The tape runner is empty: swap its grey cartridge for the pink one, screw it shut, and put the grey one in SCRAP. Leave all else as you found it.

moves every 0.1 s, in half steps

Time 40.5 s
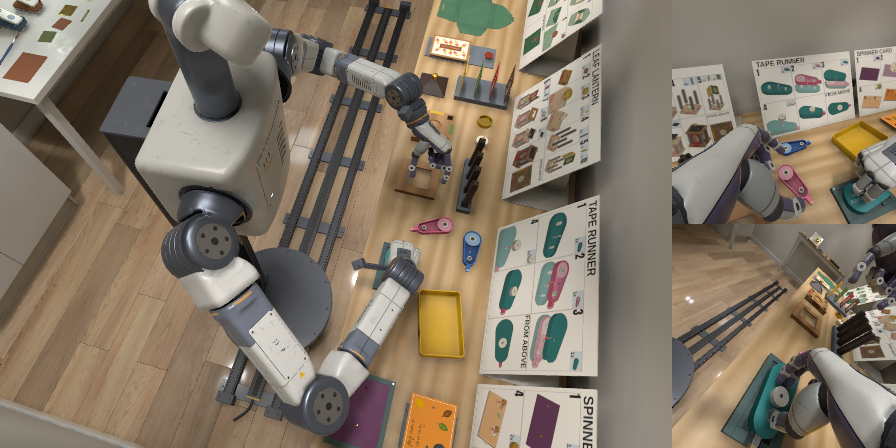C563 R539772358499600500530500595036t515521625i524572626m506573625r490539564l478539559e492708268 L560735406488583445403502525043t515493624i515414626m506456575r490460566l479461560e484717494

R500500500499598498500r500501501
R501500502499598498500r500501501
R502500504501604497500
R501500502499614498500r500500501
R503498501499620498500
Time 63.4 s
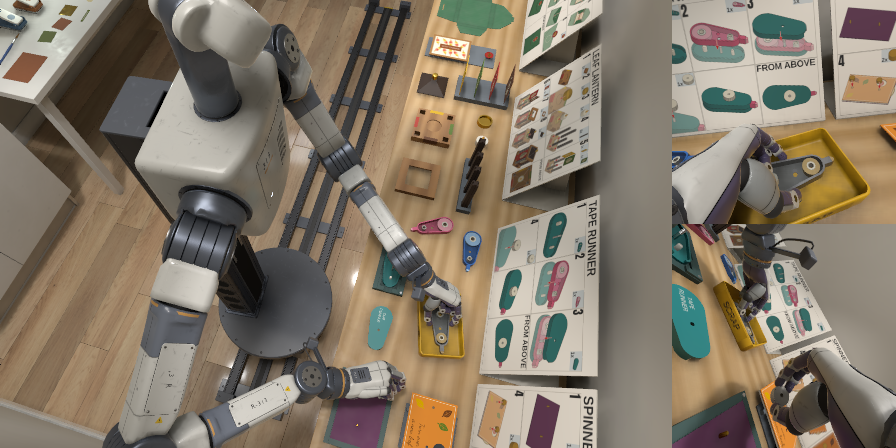C563 R532764280551582475583460539020t515529624i524564625m506565625r490542556l478542551e424694247 L569779323500587450400502502028t515484624i515426626m506456565r490458558l479459553e503737420

Lt500506500i500493499m500500502r500500502l500500502
Lt500504500m500501505r500500503l500500503
Lt500501500i500497500m500500506r500500504l500500503
Lt500499500m500500506
Lr500500502l500500502
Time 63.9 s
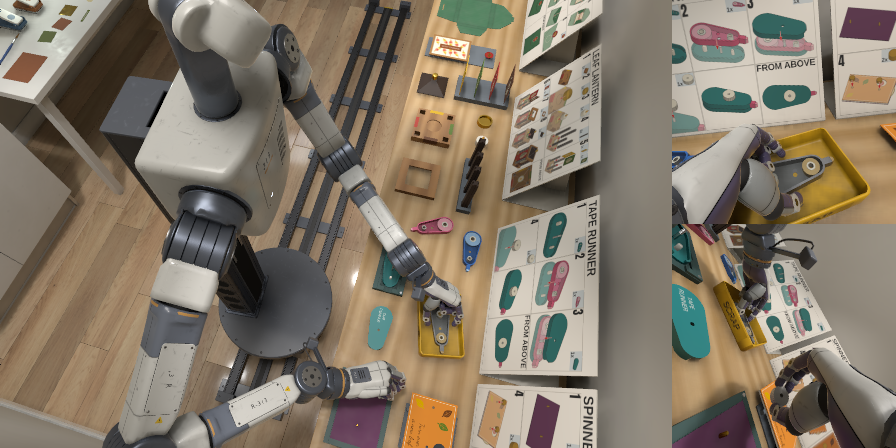C563 R532764280551582475583460539020t516529624i524564625m506564625r490542556l478542551e424694247 L569779323500587450400502502034t515487624i515419626m506456573r490458563l478459557e503737420

L500484500t500499500r500500502
L500454500m500500501
Rt501514496m501495498 L501428513l500501501
L502420534r500501501e518496536
L504436562501506497500
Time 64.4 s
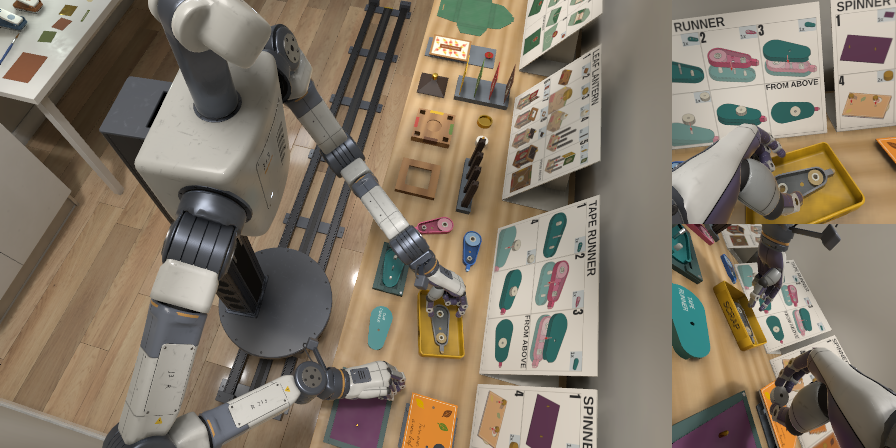C563 R532764280551582475583460539020t515529624i524564625m507564625r490542556l478542551e424694247 L569765327501587450400502502034t515487624i515420626m506456574r490459565l478460559e505736423

L506462587506514493500r500501501l501500501
L508486604510524489500
L507496609514536483500l501500501
L507498609518548477500e533454636
L507500607523560474500
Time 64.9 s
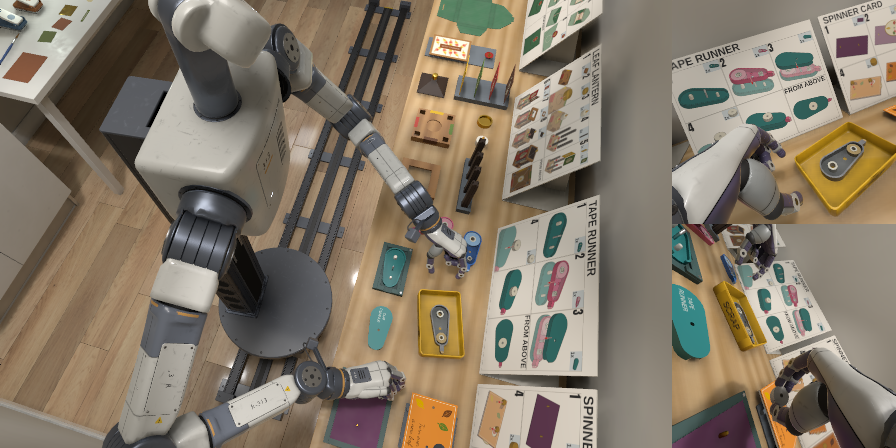C563 R532764280551582475583460539020t515529624i524564625m507564625r490542556l478542551e424694247 L571762353501592461407515532034t515487624i515420626m506456574r490460566l479461560e509732451

L508500604526570475500
L508500604529580476500
L509500603530580478500
L510500601527576481500
L510506594523566487500e537398553
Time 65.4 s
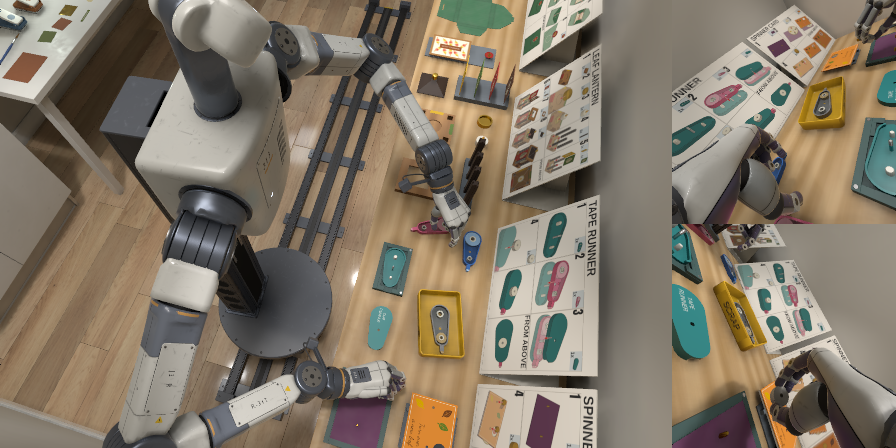C563 R532764280551582475583460539020t515529624i524564625m507564625r490542556l478542551e424694247 L572763380501599484450515585034t515487624i515420626m506456574r490460566l479461560e522706478

L510518590521558493500
L506534576518550496500
L504550547514540498500
L502552519511528500500
L501534502506516499500
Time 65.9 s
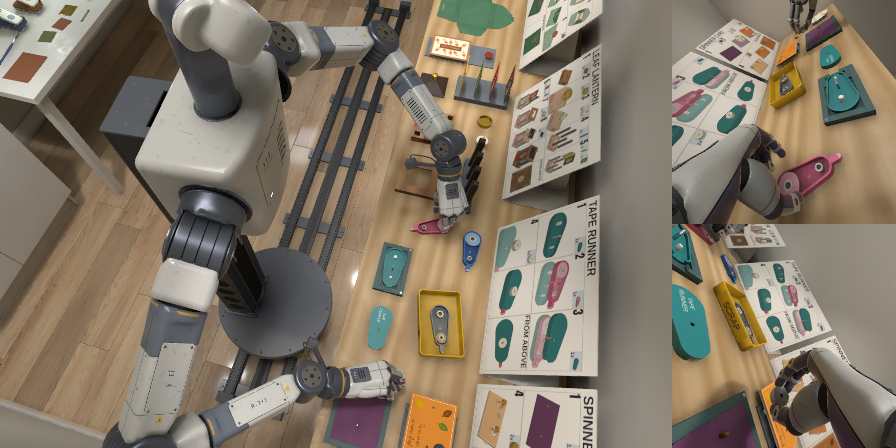C563 R532764280551582475583460539020t515529624i524564625m507564625r490542556l478542551e424694247 L573772394500600496483504598034t515487624i515420626m506456574r490460566l479461560e526698481

hold
L500500500
hold
Lt500502500i501498500
L500512500
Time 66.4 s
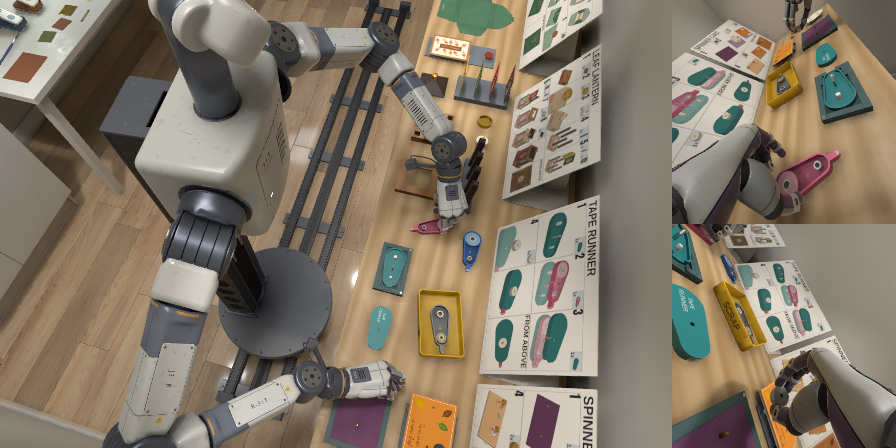C563 R532764280551582475583460539020t515529624i524564625m507564625r490542556l478542551e424694247 L573773394501600497484504599035t515488624i515419626m506456574r490460566l479461560e526699481

L500530500503500501500t500502500i500498500
L498538501
L498532501
L500520500
hold
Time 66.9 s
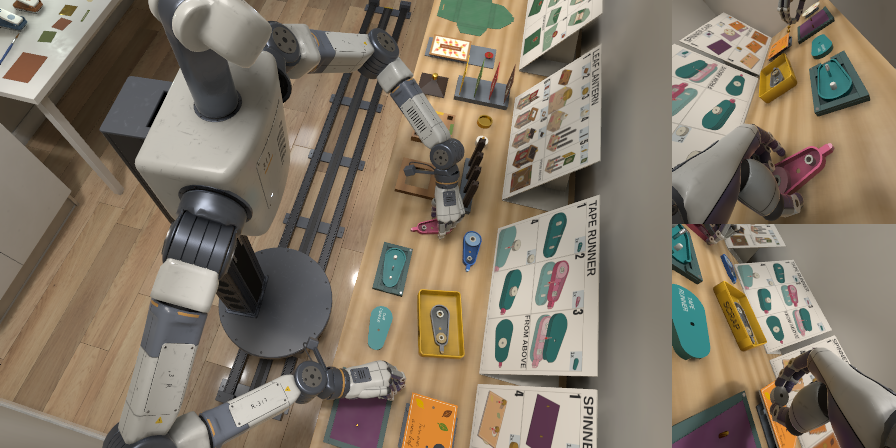C563 R532764280551582475583460539020t515529624i524564625m507564625r490542556l478542551e424694247 L573780394500600498484502599037t515489624i515417626m506456574r490460566l479461560e526702478

hold
hold
L499500498499500498500t500491500i500507500
Lt500488500i500511500
Lt500489500i500511500
Lt500496499i500504499l500500499
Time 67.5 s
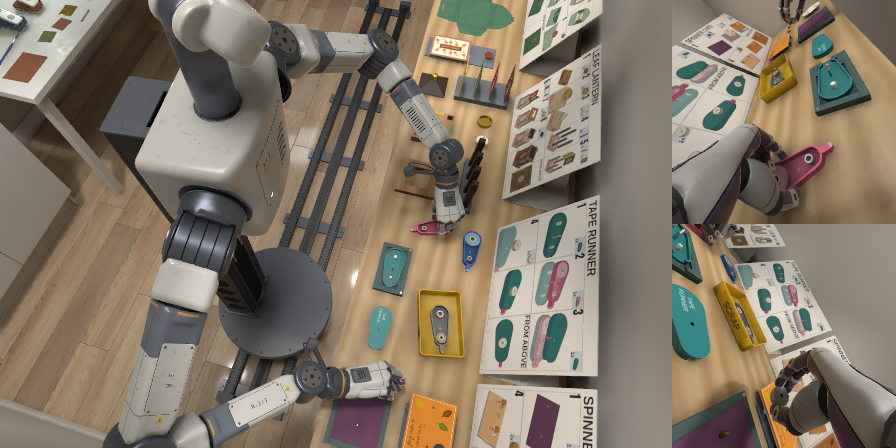C563 R532764280551582475583460539020t515529624i524564625m507564625r490542556l478542551e424694247 L573780393501600497484503599025t515481625i515425626m506456574r490460566l479461560e525702478

Lt500493498i501508498m500500497r500500498l500500498
Lt501488497i502513497r500500497l500500497
Li502512498m500500497r500500497
Lt501487498i501513498m500500497r500500497l501500498
Lm500500497r500500497l501499498
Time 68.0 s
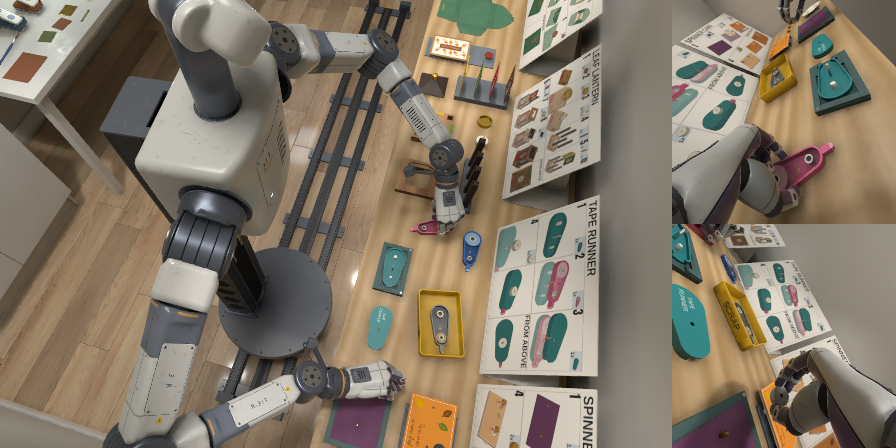C563 R532764280551582475583460539020t515529624i524564625m507564625r490542556l478542551e424694247 L573780393501600497484503599024t515480624i515426625m506456570r490460562l479460556e525702478

L500482500m500500497r500500497l501499498
L500450500
L489426490500492500500m500500497r500499497l500500498
L465424465500474500500
L441444448501460502500m500500497l500500498
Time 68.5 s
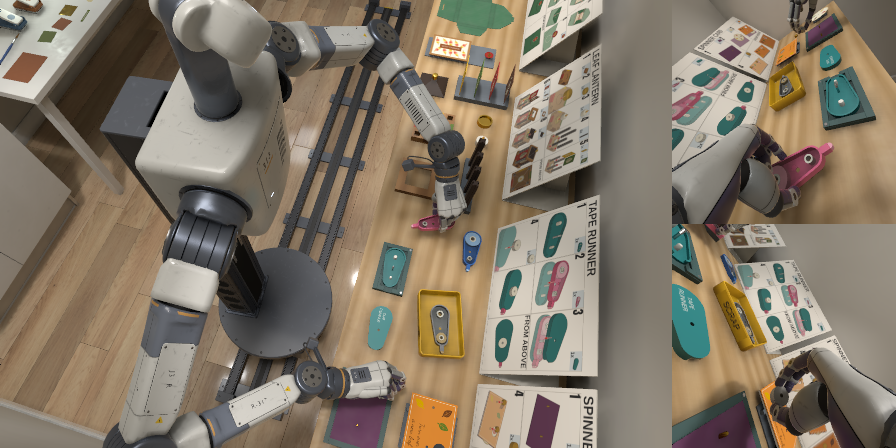C563 R532764280551582475583460539020t515529624i524564625m507564625r490542556l478542551e424694247 L571768391501600498477502597024t515480624i515426625m506456565r490459558l479460553e525697482

L433468440499450503500e477538497
L433486438498444501500m500499498r499499499l500499498e460582479
L431494435500432500500e451608454
L428494427500420500500
L424496425500414500500r500499499
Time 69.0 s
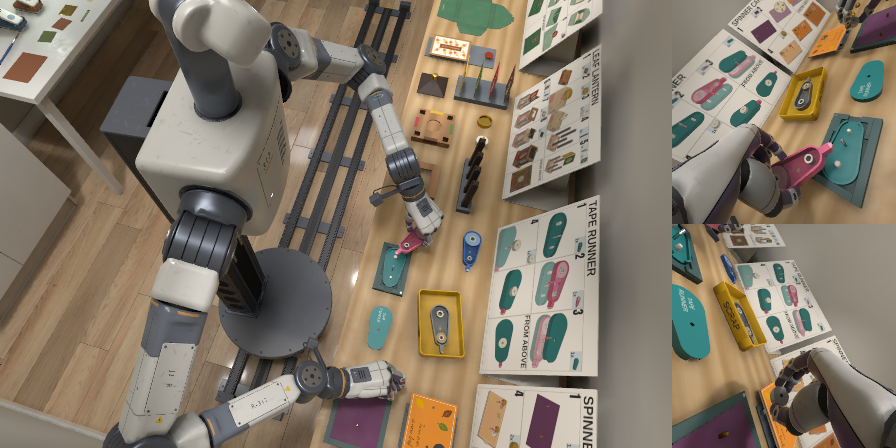C563 R532764281551582475583460539020t515529624i524564625m507564625r490542556l478542551e424694247 L553763375501600498431502572024t515480624i515426625m506455563r490458557l478459551e517716474

L428504427499418498500
L441516441499430498500
L458532460500444500500
L478530479502464499500e473532446
L490518492502484499500
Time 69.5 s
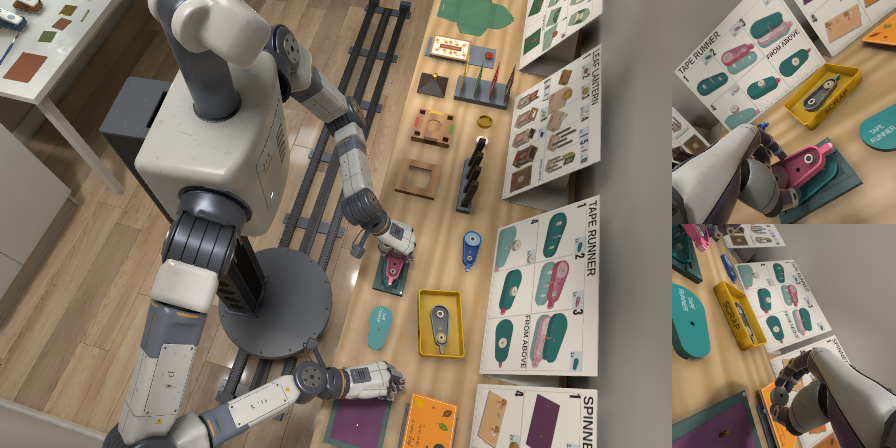C563 R532764280551582475583460539020t515529624i524564625m507564625r490542556l478542551e424694247 L540767362503600499403503525024t515480624i515426625m506455563r490458556l478459551e506734451

hold
hold
hold
hold
L500502500501504502500
L501504502499506503500
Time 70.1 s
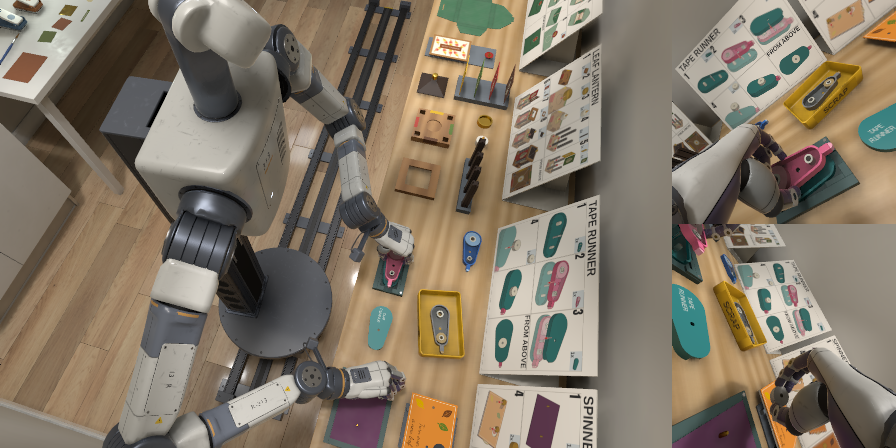C563 R532764280551582475583460539020t515529624i524564625m507564625r490542556l478542551e424694247 L540768362502600499403503525024t515480624i515426625m506455563r490458556l478459551e506734450

L501508502
L500510500
L500512500
L500512500
L500512500
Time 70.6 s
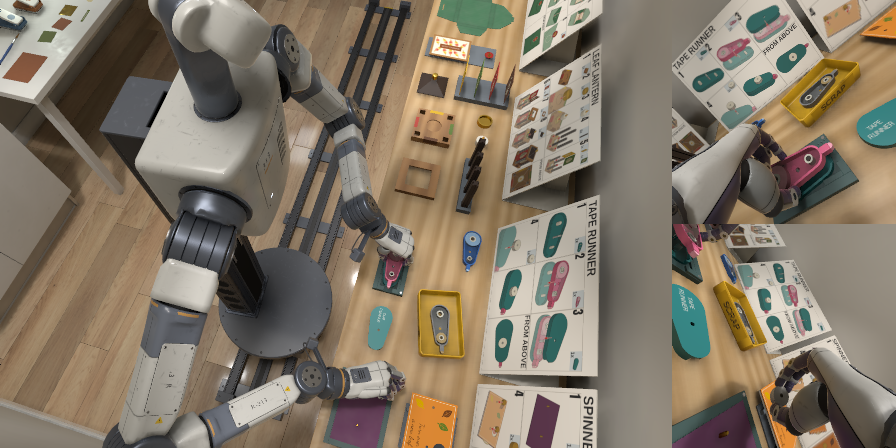C563 R532764280551582475583460539020t515529624i524564625m507564625r490542556l478542551e424694247 L540771362502600499403502526024t515480624i515426625m506455563r490458556l478459551e505734452

L500512500
L500512500
L500512500
L500512500
L500512500
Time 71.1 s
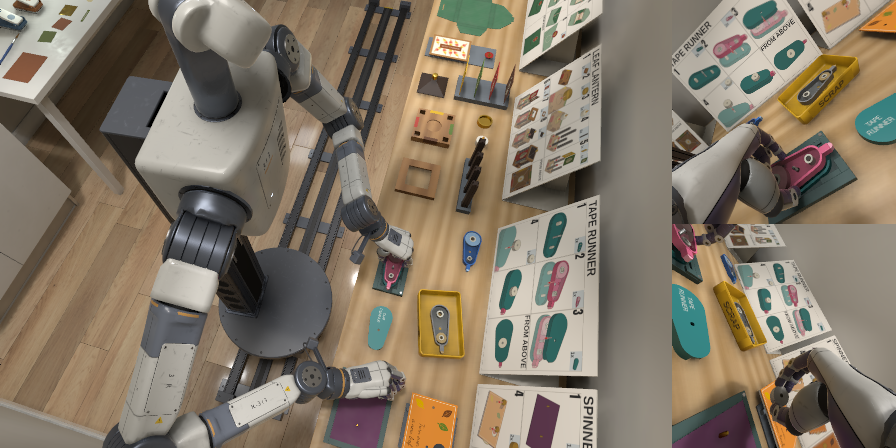C563 R532764280551582475583460539020t515529624i524564625m507564625r490542556l478542551e424694247 L540774362502600499403502526024t515480624i515426625m506455563r490458556l478459551e504735452

L500510500
L500510500
L500512500
L500510500
L500506500
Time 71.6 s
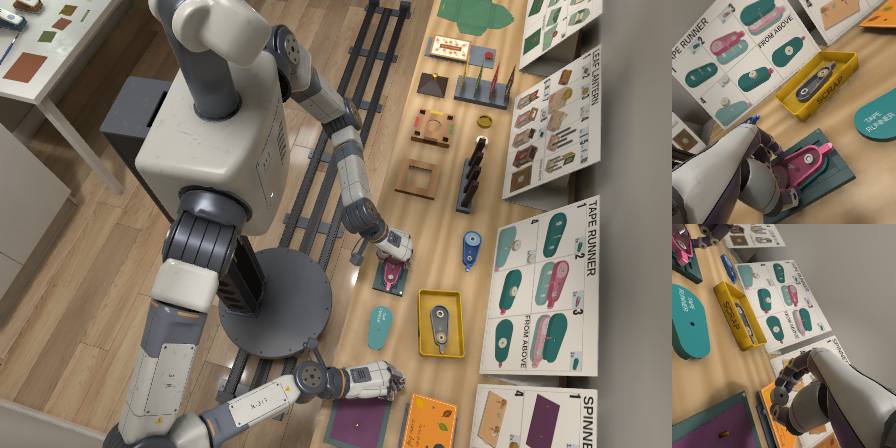C563 R532764280551582475583460539020t515529624i524564625m507564625r490542556l478542551e424694247 L540777362502600499403502526024t515480624i515426625m506455563r490458556l478459551e504735452

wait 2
Lt500492499i501508499
L500500500t500498500i500502500
Lt500502500i500498500
Rt501514497i499492498m499495498 Lt500503500i500497500
Lt500505500i500495500m500500501r500500501l500500501
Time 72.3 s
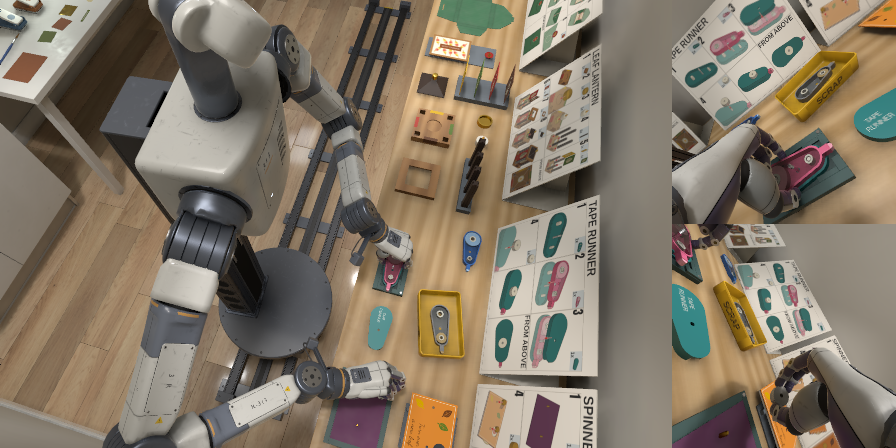C563 R532764280551582475583460539020t515529624i524564625m506564625r490542556l478542551e424694247 L540777362502600499403502526028t515483624i515423626m506455563r490458556l478459551e503735452

Lt500506500m500501505r500500503l500501503
Lt500504500m500500506r500501503l501503504
Lt500501500m500500506r500502506l501502505
Lm500500506l500501503
L500482500t500506500i500494500m500501505r500500504l500500502
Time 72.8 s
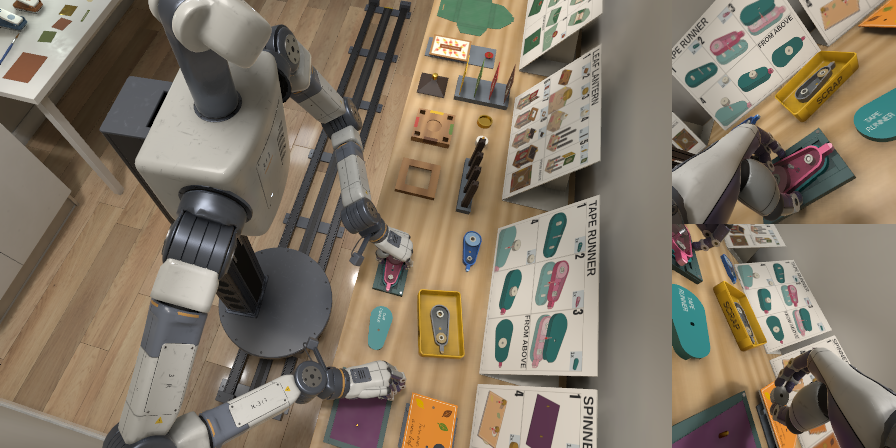C563 R532764280551582475583460539020t515529624i524564625m506565625r490542556l478542551e424694247 L540776362502600499403502526034t515487624i515419626m506456572r490460563l478461556e503735452

L500452500t500506500r500500502l500500502e516492497
L495434480494500501500r500500502e519494483
L487440447486500502500r500500502l501500502e511502462
L477460416476500506500e498512446
L476480403471500509500r500500501e487516442
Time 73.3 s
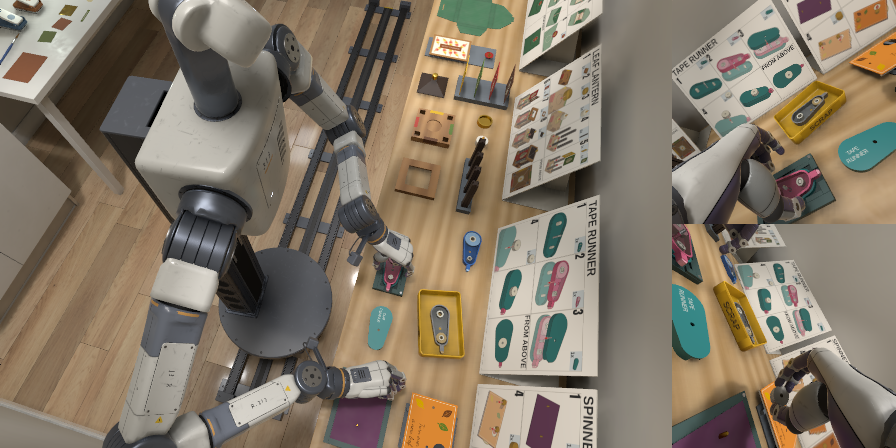C563 R532764280551582475583460539020t515529624i524564625m506565625r490542556l478542551e424694247 L537764350499599487403503525042t515493624i514414626m506457574r490459566l479461559e506735445

L474494400465500509500e479518448
L472500399461500511500e474518452
L473508402460500509500e470516459
L476522408462500508500
L480542432467500509500
